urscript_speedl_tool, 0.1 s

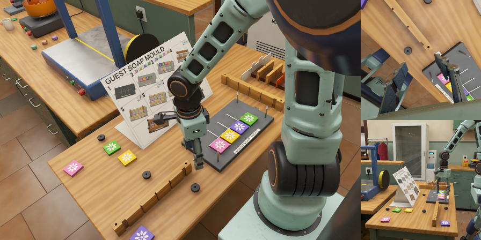R -24 645 499, 0 100 1, -32 -1 95, 74. Base. Camera 774, -7 70 71, 100 10 0

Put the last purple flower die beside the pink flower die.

speedl(in_tool([0.207, -0.161, 0.012, -0.01, -0.02, 1.01]), a=5)
rq_move(118)
set_base([0.000, 0.000, 0.00])
